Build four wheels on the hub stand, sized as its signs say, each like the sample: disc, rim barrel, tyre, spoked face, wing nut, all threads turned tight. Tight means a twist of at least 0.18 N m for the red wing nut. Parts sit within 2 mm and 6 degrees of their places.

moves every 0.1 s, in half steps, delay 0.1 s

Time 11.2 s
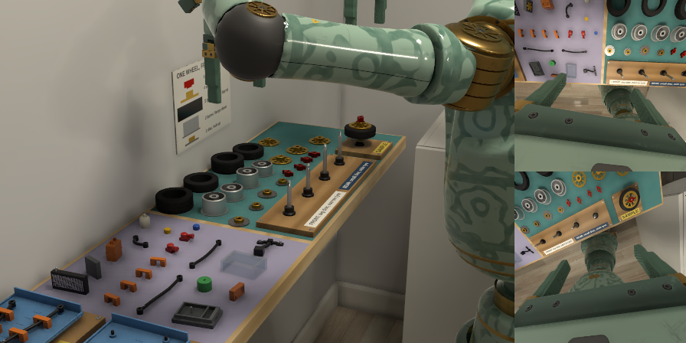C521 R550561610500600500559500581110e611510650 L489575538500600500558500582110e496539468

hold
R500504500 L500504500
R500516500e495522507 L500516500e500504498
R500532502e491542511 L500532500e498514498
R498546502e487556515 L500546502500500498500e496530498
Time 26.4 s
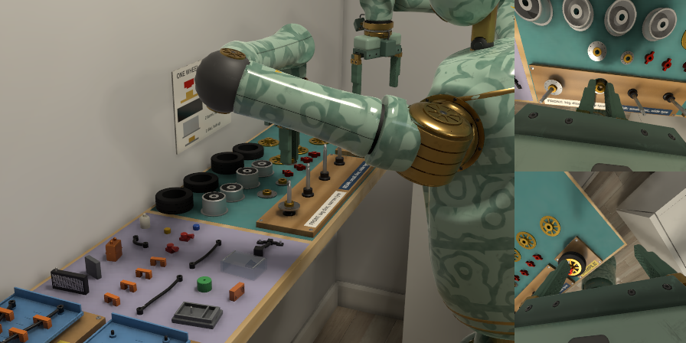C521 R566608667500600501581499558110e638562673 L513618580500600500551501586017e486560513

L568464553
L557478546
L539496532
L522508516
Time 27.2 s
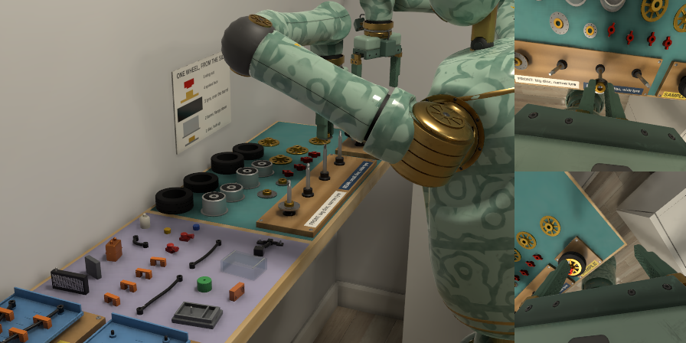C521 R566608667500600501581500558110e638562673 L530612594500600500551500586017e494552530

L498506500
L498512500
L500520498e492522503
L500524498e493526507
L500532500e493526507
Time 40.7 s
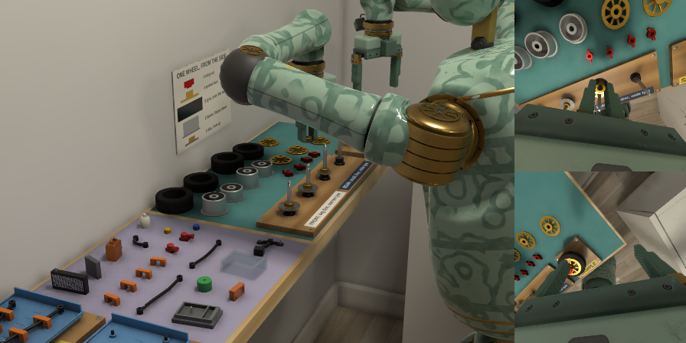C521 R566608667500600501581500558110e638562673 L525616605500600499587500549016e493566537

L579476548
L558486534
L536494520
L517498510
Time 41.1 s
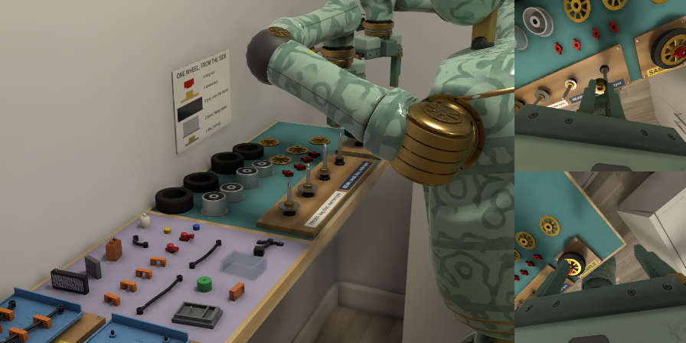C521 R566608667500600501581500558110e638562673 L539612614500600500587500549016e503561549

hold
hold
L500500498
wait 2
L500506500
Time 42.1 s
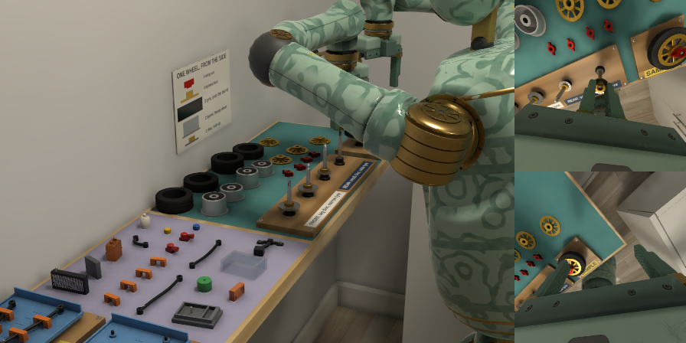C521 R566608667500600501581500558110e638562673 L540616615500600500587500549016e504563551

L500538498
L500540498
L500542500
L500540500e494534505
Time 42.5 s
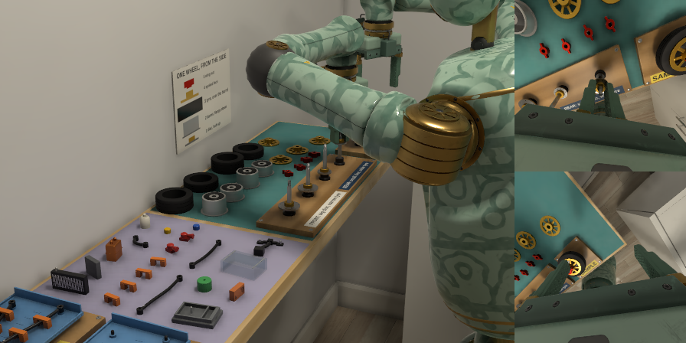C521 R566608667500600501581500558110e638562673 L540623615500600500587500549016e503567552

L500536500
L500526500
L500516498
hold
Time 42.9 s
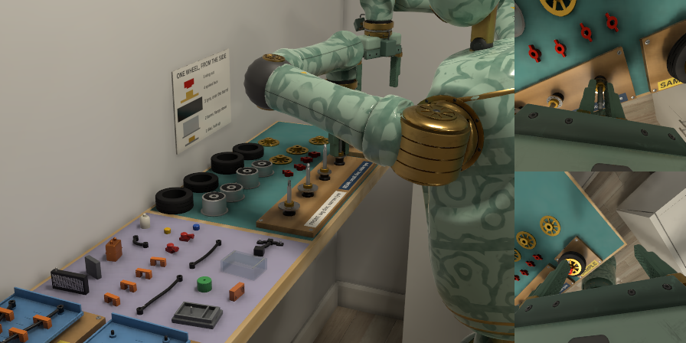C521 R566608667500600501581500558110e638562673 L540630615500600500587500549016e502573552

L500502500
hold
hold
L500500500500500500511
hold
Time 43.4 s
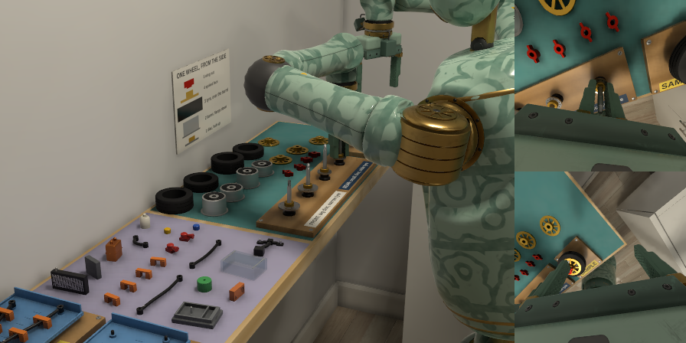C521 R566608667500600501581500558110e638562673 L540631615500600500587500549016e502573552

hold
hold
L500498498
L500488498
L502472500
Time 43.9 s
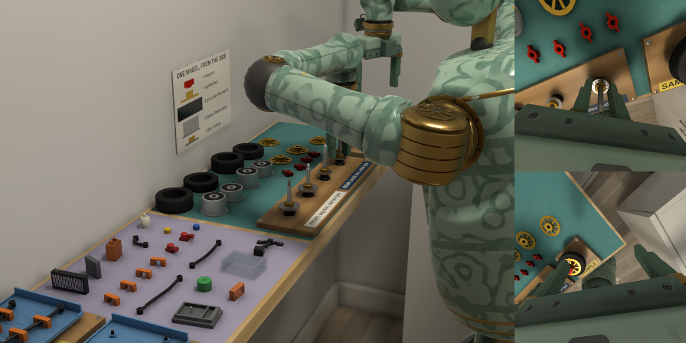C521 R566608667500600501581500558110e638562673 L540631615500600500587500549027e502573552

L502444500
L502422498500500500528
L498402498
L490400497
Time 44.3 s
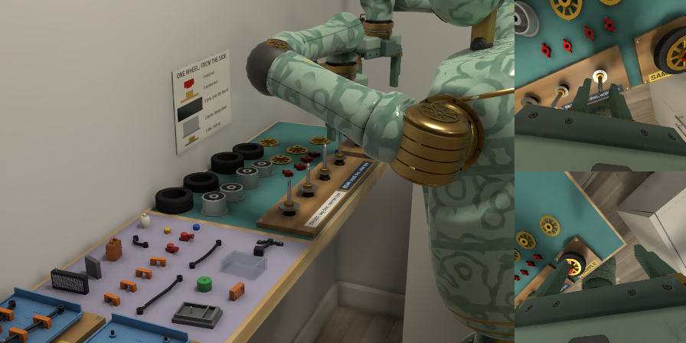C521 R566608667500600501581500558110e638562673 L540618615500600500587500549047e503566552

L476414496
L457438494e496472480
L435476493e480502478
L419510490e468526477
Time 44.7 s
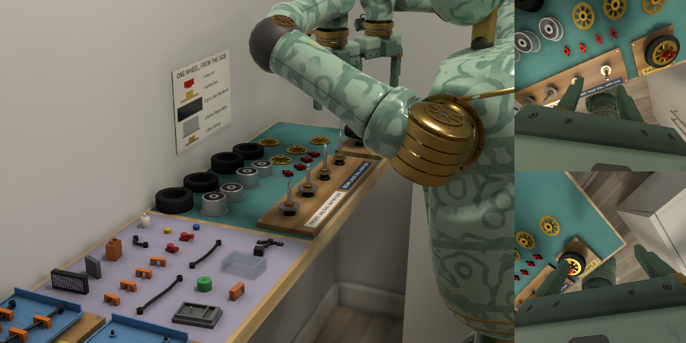C521 R566608667500600501581500558110e638562673 L533602615500600500587500549055e505556548

L410538489
L411552491
L412560489
L417562490
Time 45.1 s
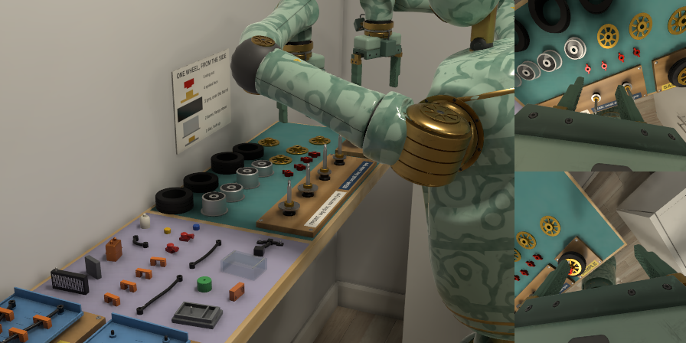C521 R566608667500600501581500558110e638562673 L515610612501600500587500549055e497563543

L425562492
L435560493
L457548494
L481532496
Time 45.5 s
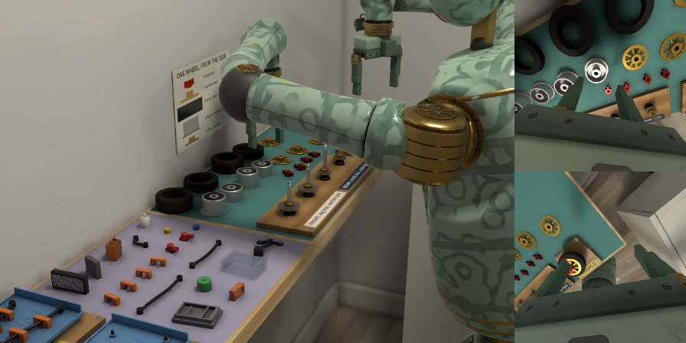C521 R566608667500600501581500558110e638562673 L499624611501600500587500549055e492576538

L496514498
hold
hold
L502508500
L502518500
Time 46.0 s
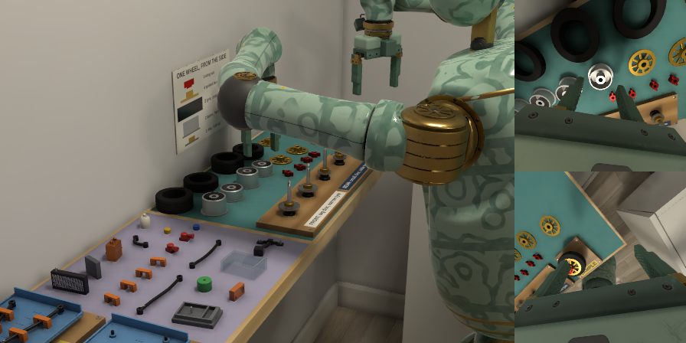C521 R566608667500600501581500558110e638562673 L498626610500600500587500549055e491577538

L500532500
L500540500
L502536498
L502522498
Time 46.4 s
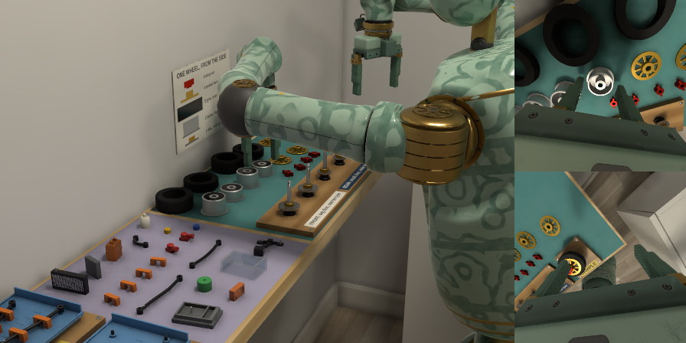C521 R566608667500600501581500558110e638562673 L498633611500600500587500549055e491581538

L500510500
hold
hold
L502498498500500500481
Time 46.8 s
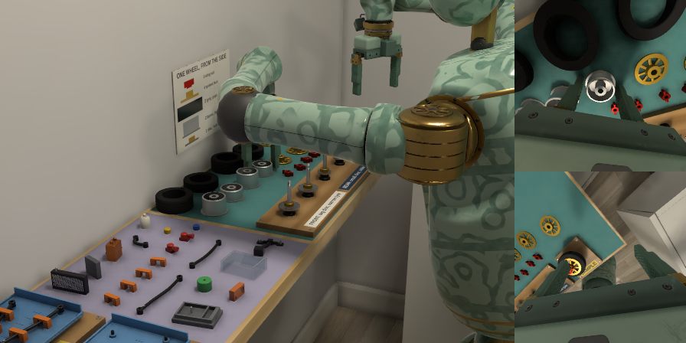C521 R566608667500600501581500558110e638562673 L498636611500600500587500549055e491583538

hold
hold
hold
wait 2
L500488500
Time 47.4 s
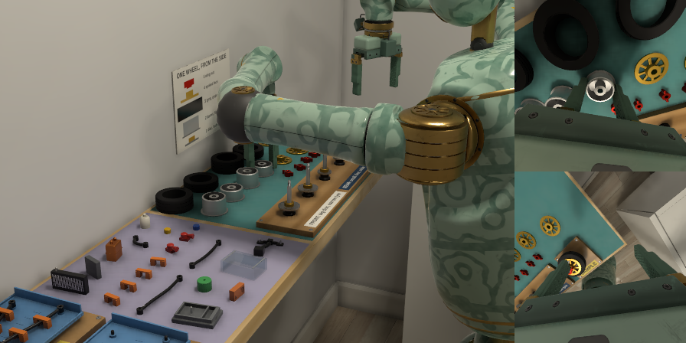C521 R566608667500600501581500558110e638562673 L499636611500600500587500549044e491583538

L502474498
L507452489
L514436476
L526430455
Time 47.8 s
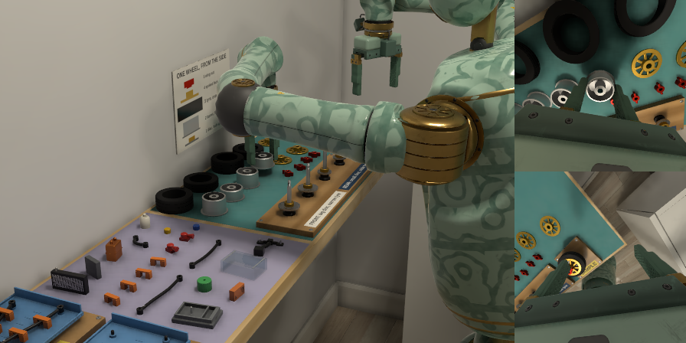C521 R566608667500600501581500558110e638562673 L499629609500600500587500549044e491580537

L536436436500500500500
L544450421
L548464415e482472438
L549476411498500500500
